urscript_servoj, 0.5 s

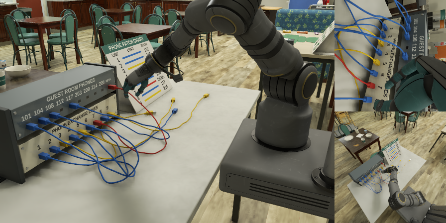R joints -62 46 -84 124 109 59 -145, 518 -15 985, 44 -29 -85, 57 82 2, 13, tips 13 21 105, 13 57 105, 5 36 62. Torso joints 571. Base. Camera 48 768 1312, 37 -84 -39, -91 -40 0
servoj([-1.0738, 0.8083, -1.4641, 2.1615, 1.9035, 1.0317, -2.5318])
rq_move(213)
set_thumb([0.013, 0.021, 0.105])
set_index([0.013, 0.057, 0.105])
set_middle([0.005, 0.036, 0.062])
set_torso([0.571])
set_base([0.000, 0.000, 0.0000])

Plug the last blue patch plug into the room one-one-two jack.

servoj([-0.7629, 0.8474, -1.4355, 2.1914, 1.9633, 1.0509, -2.5840])
rq_move(214)
set_index([0.013, 0.058, 0.105])
set_middle([0.005, 0.037, 0.062])
set_base([0.000, 0.000, -0.0001])
